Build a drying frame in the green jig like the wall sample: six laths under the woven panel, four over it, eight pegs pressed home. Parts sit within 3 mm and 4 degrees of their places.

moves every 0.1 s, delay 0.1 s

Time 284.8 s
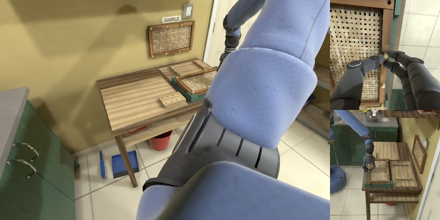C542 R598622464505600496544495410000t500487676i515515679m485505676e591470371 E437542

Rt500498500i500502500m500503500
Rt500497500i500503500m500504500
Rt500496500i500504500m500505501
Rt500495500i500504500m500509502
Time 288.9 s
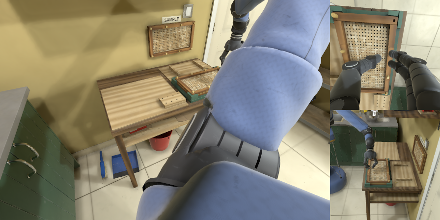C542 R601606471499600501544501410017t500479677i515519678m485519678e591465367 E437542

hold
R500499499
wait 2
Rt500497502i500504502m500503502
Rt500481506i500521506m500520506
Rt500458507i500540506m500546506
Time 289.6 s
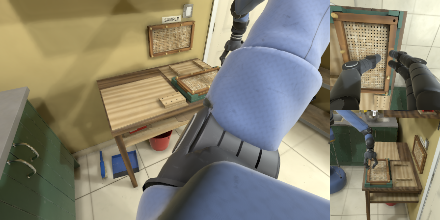C542 R601606471499600501544501410030t500473679i515526681m485525681e591465367 E437542

Rt500441500i500557500m500552501
Rt500452494i500546495m500549494
Ri500532493m500530493
Rt500486495
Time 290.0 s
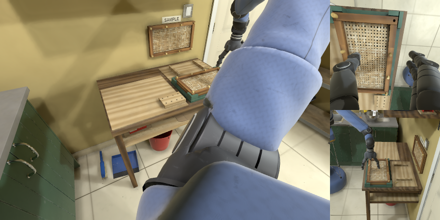C542 R601606471499600501544501410148t500413679i515583680m485585680e591465367 E437542

hold
hold
R499499506500498500500t500509500i500492500m500492500
R498499515500495500500t500513500i500488500m500488500
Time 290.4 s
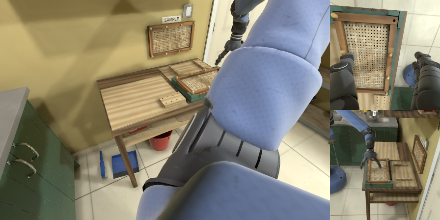C542 R601606472499600501545501411152t500409677i515588679m485587678e591466368 E437542

R497499521500490500500t500512500i500489500m500489500
R496499523501485500500t500509499i500490499m500489499
R496499522501483500500t500507500i500489500m500489500
R497498520500483500500t500506500i500489500m500489500
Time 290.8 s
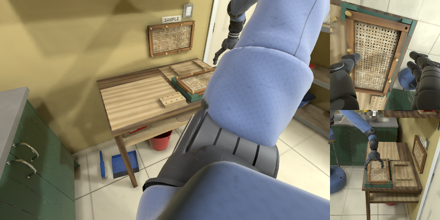C542 R600606482499600501562501421124t500424677i515572678m485571678e584469375 E437542

R498498519501483500500t500507500i500488500m500488500
R498499518501482500500t500507500i500489500m500488500
R498499516501482500500t500508500i500489500m500488500
R498498516501483500500t500508500i500488500m500488500
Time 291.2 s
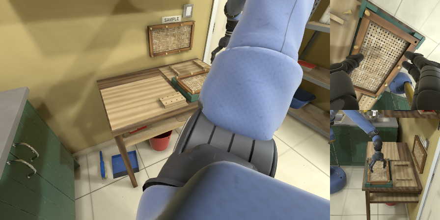C542 R599607490499600501581501441102t500433677i515558678m485556678e577472382 E437542

R498498516501483500500t500509500i500488499m500488497
R499499515501483500500t500509500i500488494m500488492
R499499515501483500500t500510500i500488487m500487485
R498498515500483500500t500509500i500488484m500488486
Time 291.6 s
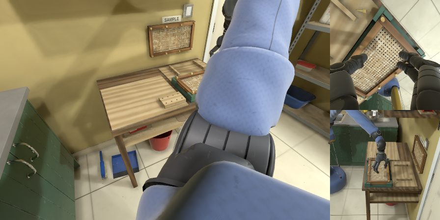C542 R598607497499600501592501461077t500443677i515543674m485542672e573474386 E437542

R498498515500482500500t500510497i500489489m500490491
R499499515501482500500t500512489i500490494m500490496
R499499514501483500500t500512485i500491498m500491499
R498498514501483500500t500512486
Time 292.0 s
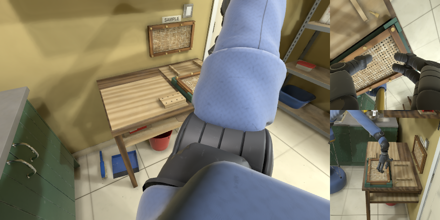C542 R598607504500600500599500487048t500458670i515529660m485528660e567478391 E437542

R498498515501483500500t500510492i500495500m500495500
R498498516501483501500t500507497i500495500m500496500
R498499516501482501500t500505499
R499499516500482500500t500505500
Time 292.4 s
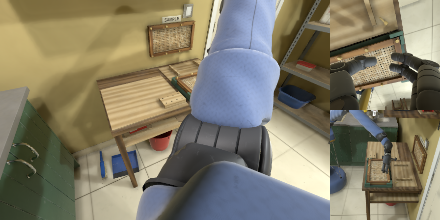C542 R596607512499600501599501517028t500470659i515522660m485521660e562485397 E437542

R499498518501483500500t500508500
R498499519501483500500t500503499m500499499
R497499520501483500500t500503500m500500499
R497500522501483500500t500500499i500499500m500499500
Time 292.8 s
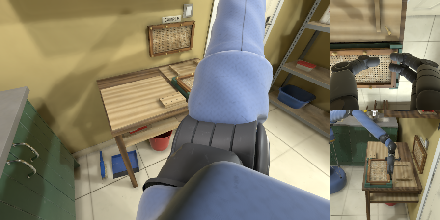C542 R595607521500600501591500542022t500476658i515521660m485520660e559493403 E437542

R498504522500485500500t500502499i500497499m500498499
R498508521500488500500t500501500i500499500m500500501
R498513518t500501501i500501500
R498517512
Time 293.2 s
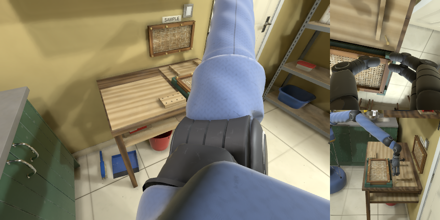C542 R594611531500600500582500557020t500477658i515519660m485520660e558508409 E437542

R499518505501500501500m500501500
R500514501
R500507499
hold
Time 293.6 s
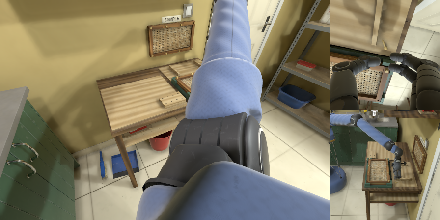C542 R594618533499600500582501557020t500478658i515521660m485521660e559515411 E437542

R499498497501500500500
hold
hold
R499503498
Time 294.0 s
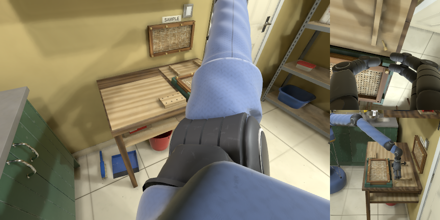C542 R594618533499600501582500557020t500478659i515521660m485521660e559515411 E437542

R499508498
R499510497
R500510497
R499510497
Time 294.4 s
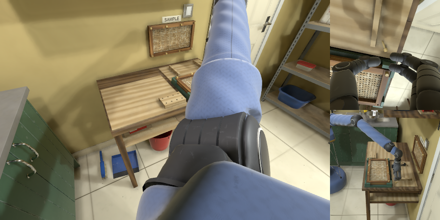C542 R594622533499600501582500557020t500478659i515521660m485521660e559516411 E437542

R499510497
R499509497
R500508497
hold
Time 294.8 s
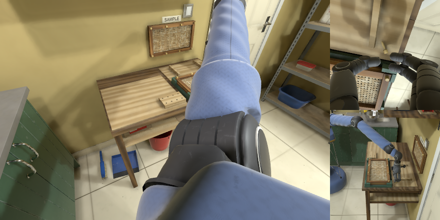C542 R594627533499600501582500557020t500478659i515521660m485521660e560520412 E437542

hold
R498498497
hold
hold
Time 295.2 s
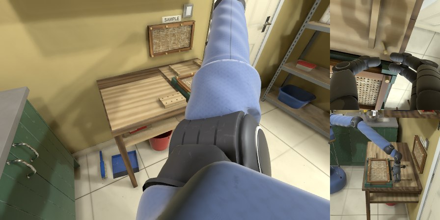C542 R594628533499600501582500557020t500478659i515521660m485521660e560520412 E437542

hold
hold
hold
R498497496
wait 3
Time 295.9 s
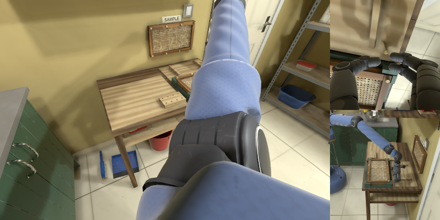C542 R594628533499600501582500557020t500478659i515521660m485521660e559519412 E437542

hold
R499499497
R499501497
R500503497
R500504497
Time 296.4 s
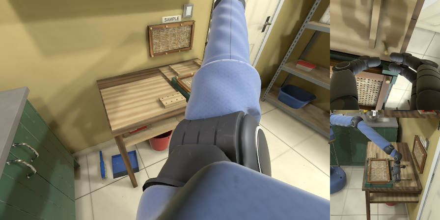C542 R594629533499600501582500557020t500478659i515521660m485521660e560520412 E437542

R500503497
R499503497
R499503497
R500503497
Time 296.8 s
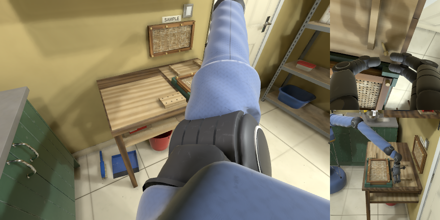C542 R594631533499600501582500557020t500478659i515521660m485521660e560522412 E437542

R500503497
R499503497500501500500
R499503497
R499503496
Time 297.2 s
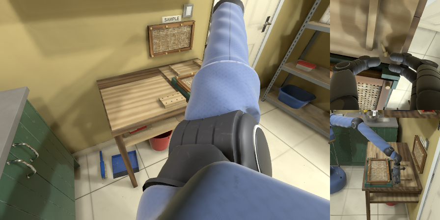C542 R594633533499600500583500556020t500478659i515521660m485521660e560524413 E437542

R499503496
R499503497
R499503497500500500500
R499503497
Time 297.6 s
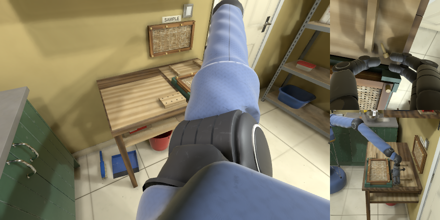C542 R594636533499600500583500556020t500478659i515521660m485521660e560525413 E437542

R499503497
R499503496500500500500
R499503496
R499503496
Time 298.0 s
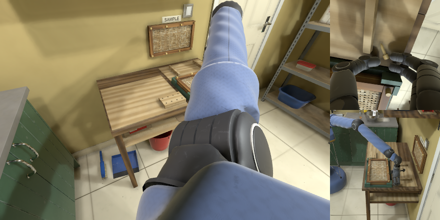C542 R594638533500600500583500556020t500478659i515521660m485521660e560527413 E437542

R499503496500500500500
R499503497
R499501497
R500497496
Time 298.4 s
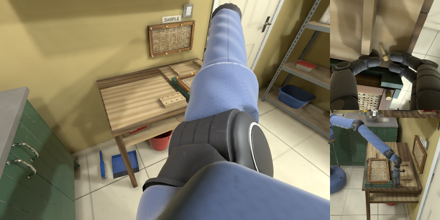C542 R594639533500600500583500556020t500478658i515520659m485520660e560529414 E437542

Ri500500501
hold
R499497496
hold
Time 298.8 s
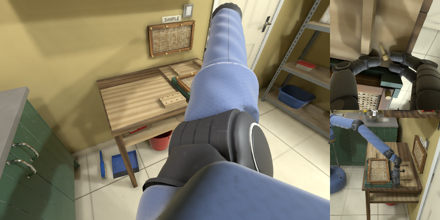C542 R595639533500600500583500556020t500478659i515520660m485521660e560528414 E437542

hold
Rt500505500i500495500m500495500
hold
Rt500505500i500495500m500495500
Rt500503500i500495500m500495500
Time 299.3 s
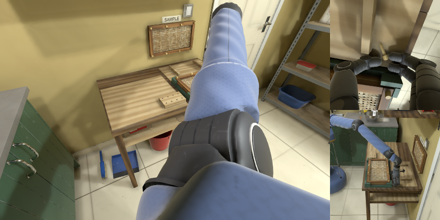C542 R595639533500600500583500556012t500482659i515516660m485517660e560528414 E437542

Rt500503500i500495500m500495500
Rt500503500i500495500m500495500
Rt500499500i500500499m500495500
Ri500501499m500495500
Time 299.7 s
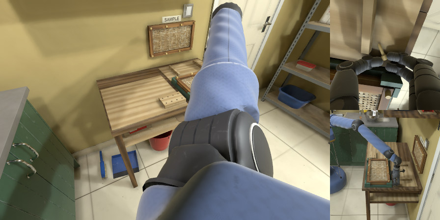C542 R595639533500600500583500556006t500484659i515513661m485512660e560528414 E437542

R499499496t500502498i500497498m500500499
R499499496t500504498i500496499m500500499
R499499497
R499499497
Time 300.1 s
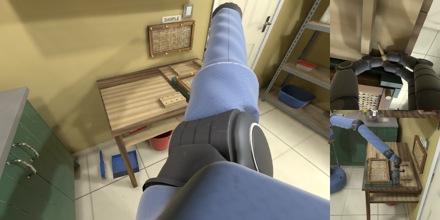C542 R595639533500600500583500556004t500484658i515513660m485509659e560528414 E437542

Rt500503499
R498499496
hold
hold
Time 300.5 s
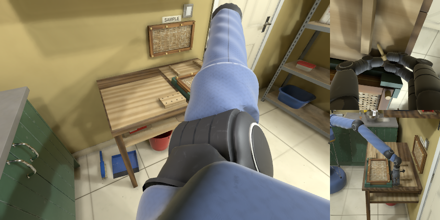C542 R595639533500600500583500556003t500485658i515512660m485509659e560528414 E437542

R500494496
R499490497
R498484497
R498480496
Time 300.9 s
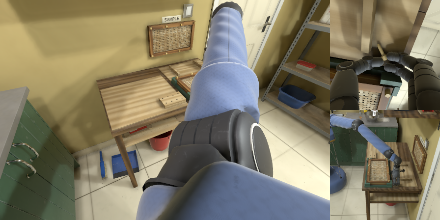C542 R595638533500600500583500556003t500485658i515513660m485509659e560527413 E437542

R498476496
R498474497
R499473498
R499473498
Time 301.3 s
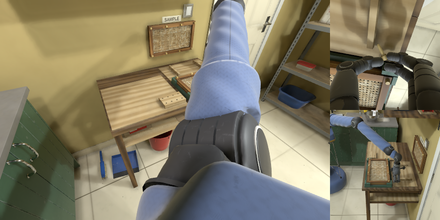C542 R595627533499600500583500556003t500485658i515513660m485509659e560519412 E437542

R499473497
R498474497
R499477497
R499481498
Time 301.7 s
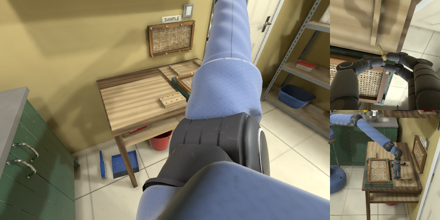C542 R595618533500600500583500556003t500485658i515513660m485509659e559514411 E437542

R499485498
R499489498
hold
hold
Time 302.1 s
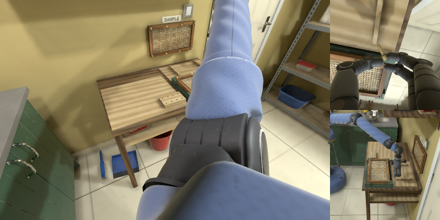C542 R595612533500600500583500556003t500485658i515513660m485509659e559512410 E437542

hold
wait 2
R501498497
hold
hold
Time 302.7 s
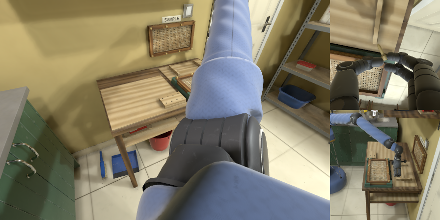C542 R595612533500600500583500556003t500485658i515513660m485509659e559512410 E437542

hold
R499498498500510500500
R499498498500520500500
R499498497500526500500
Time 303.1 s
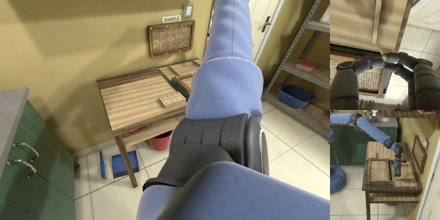C542 R595612533500600500588501547003t500485658i515513660m485509659e559512410 E437542

R500498497500529500500i500496498
R499498497500533499500
R499498497500536499500
R498497498500538499500
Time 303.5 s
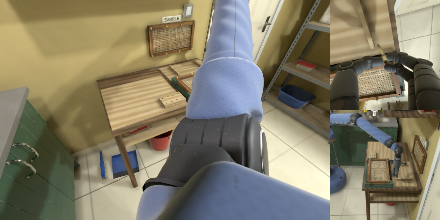C542 R595612533500600500600500502003t500485658i515513660m485509659e559512410 E437542

R499498497500541500500
R500498497500542500500e499527508
R500498497500544499500
R499499497500546499500
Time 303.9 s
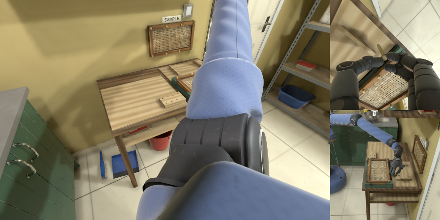C542 R595612533499600500587501450003t500485658i515513660m485509659e559515411 E437542

R499498496500547499500
R499497496500546499500
R499498496500546500500e492533509
R500499496500547500500
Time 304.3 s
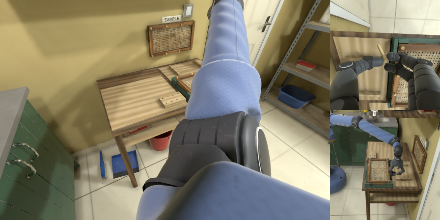C542 R595611533500600500525500403003t500485658i515513660m485509659e557523414 E437542

R501499496500547500500
R499497497500546500500
R499497496499544500500
R499498495499543500500e497520504
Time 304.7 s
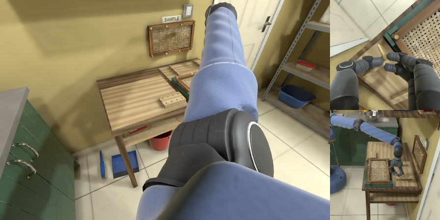C542 R595612533499600500456500410003t500485658i515513660m485509659e554530415 E437542

R500499495500542500500e500511501
R500498496500539500500e502506500
R499498496500537500500e502504500
R499498496500534500500
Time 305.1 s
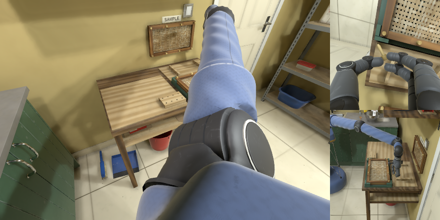C542 R595612533499600500416499446003t500485658i515513660m485509659e554531415 E437542

R499498496500531500500e501511502
R500499496500528499500e501507501
R500498496501523500500e502508501
R500498495501513500500
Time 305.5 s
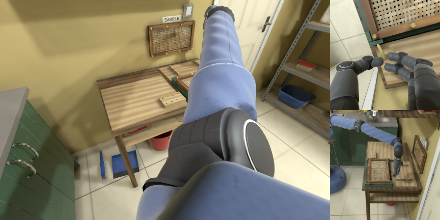C542 R595612533500600499400500496003t500485658i515513660m485509659e554530415 E437542

hold
R499498496
R499498496500500500500
hold
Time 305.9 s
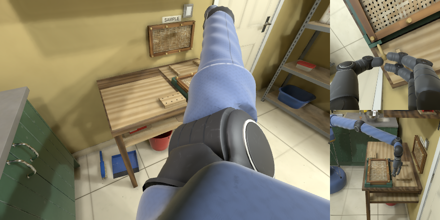C542 R595612533500600500400500503003t500485658i515513660m485509659e554531416 E437542

hold
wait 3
R500498495
hold
hold
